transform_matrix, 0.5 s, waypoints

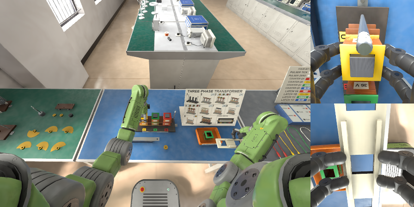R 346 -490 981, 0 -1 -100, -100 1 0, 37, tips 18 -26 131, 18 27 131, -18 27 131, -18 -26 130. L 547 82 954, 0 0 -100, 100 -2 0, 50, tips 18 32 146, 18 -33 147, -18 -33 147, -18 33 147. Base. Head 0 52. Camera 108 -2 1669, 61 0 -79, 0 -100 0
right matrix: -0.013 -1.000 0.005 0.346 -1.000 0.013 -0.008 -0.490 0.008 -0.005 -1.000 0.981; gripper: 0.037; thumb: 0.018 -0.026 0.131; index: 0.018 0.027 0.131; middle: -0.018 0.027 0.131; ring: -0.018 -0.026 0.130
left matrix: 0.015 1.000 0.004 0.547 1.000 -0.015 0.002 0.082 0.002 0.004 -1.000 0.954; gripper: 0.050; thumb: 0.018 0.032 0.146; index: 0.018 -0.033 0.147; middle: -0.018 -0.033 0.147; ring: -0.018 0.033 0.147
base: 0.000 0.000 0.000
head: 0.000 0.909

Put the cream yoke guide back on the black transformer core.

right matrix: -0.012 -1.000 -0.002 0.382 -1.000 0.012 0.001 -0.404 -0.001 0.002 -1.000 1.054; gripper: 0.023; thumb: 0.018 -0.012 0.124; index: 0.018 0.006 0.121; middle: -0.018 0.006 0.121; ring: -0.018 -0.007 0.121
left matrix: 0.015 1.000 0.004 0.526 1.000 -0.015 0.001 0.071 0.001 0.004 -1.000 0.995; thumb: 0.018 0.033 0.146
